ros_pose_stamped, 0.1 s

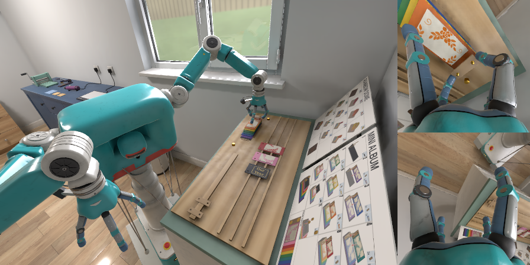R 456 -163 208, -1 -1 -100, 0 100 -1, 126, tips 0 -73 123, 72 0 123, 0 72 123, -72 0 123. L 230 660 61, 0 0 -100, -94 -34 0, 55, tips 0 36 123, 90 0 114, 0 -32 123, -93 0 111. Base. Camera 814 -109 611, -70 44 -56, 60 79 -13
right_pose: {position: {x: 0.4559, y: -0.1627, z: 0.2084}, orientation: {x: 0.000, y: -1.000, z: 0.005, w: 0.003}}
right_gripper: {position: 0.1261}
right_thumb: {thumb_x: 0.0000, thumb_y: -0.0726, thumb_z: 0.1232}
right_index: {index_x: 0.0724, index_y: 0.0000, index_z: 0.1233}
right_middle: {middle_x: 0.0000, middle_y: 0.0724, middle_z: 0.1233}
right_ring: {ring_x: -0.0724, ring_y: 0.0000, ring_z: 0.1233}
left_pose: {position: {x: 0.2303, y: 0.6604, z: 0.0609}, orientation: {x: 0.820, y: -0.573, z: 0.000, w: 0.000}}
left_gripper: {position: 0.0553}
left_thumb: {thumb_x: 0.0000, thumb_y: 0.0364, thumb_z: 0.1230}
left_index: {index_x: 0.0901, index_y: 0.0000, index_z: 0.1138}
left_middle: {middle_x: 0.0000, middle_y: -0.0323, middle_z: 0.1232}
left_ring: {ring_x: -0.0931, ring_y: 0.0000, ring_z: 0.1114}
base: {forward: 0.0000, left: 0.0000, turn_left: 0.000}

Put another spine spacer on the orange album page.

right_pose: {position: {x: 0.4560, y: -0.1626, z: 0.2083}, orientation: {x: 0.000, y: -1.000, z: 0.005, w: 0.003}}
left_pose: {position: {x: 0.2300, y: 0.6609, z: 0.0497}, orientation: {x: 0.819, y: -0.574, z: -0.002, w: 0.000}}
left_gripper: {position: 0.0501}
left_thumb: {thumb_x: 0.0000, thumb_y: 0.0348, thumb_z: 0.1223}
left_index: {index_x: 0.0929, index_y: 0.0000, index_z: 0.1113}
left_middle: {middle_x: 0.0000, middle_y: -0.0290, middle_z: 0.1221}
left_ring: {ring_x: -0.0933, ring_y: 0.0000, ring_z: 0.1113}
base: {forward: -0.0001, left: 0.0001, turn_left: 0.000}
